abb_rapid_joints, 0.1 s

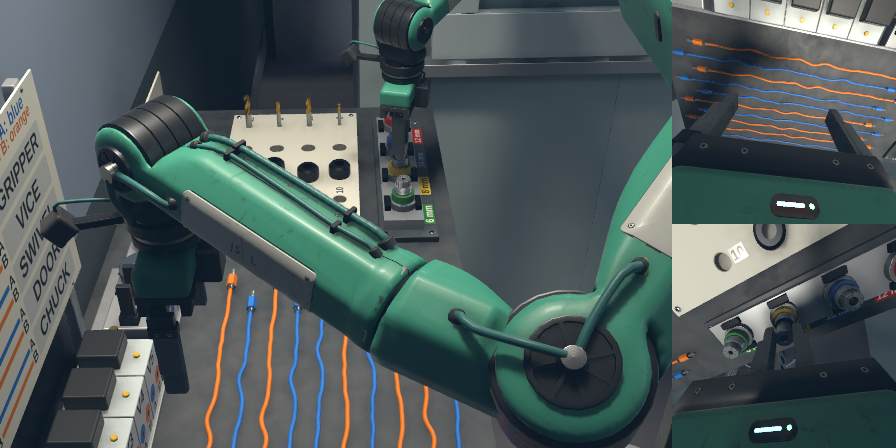R joints 18 63 -56 119 49 -75 66, 378 -330 960, 0 0 -100, -25 -97 0, 21. L joints 49 41 -49 92 61 -101 37, 619 296 1117, 0 0 -100, 0 -100 0, 110. Torso joints 901. Base. Camera 456 890 1676, 2 -81 -59, -100 -1 -2
T_ROB_R: MoveAbsJ [18.5,62.9,-56.4,118.5,48.9,-75.0,66.4], vmax, fine, tool0;
T_ROB_R: g_MoveTo 21.1;
T_ROB_L: MoveAbsJ [49.3,41.4,-49.3,92.2,60.6,-100.7,37.2], vmax, fine, tool0;
T_ROB_L: g_MoveTo 110.0;
Set_torso [900.8];
Set_base [0.0,0.0,0.0];

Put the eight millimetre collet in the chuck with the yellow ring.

T_ROB_R: MoveAbsJ [18.3,62.5,-56.6,117.9,48.5,-74.6,66.2], vmax, fine, tool0;
T_ROB_R: g_MoveTo 10.0;
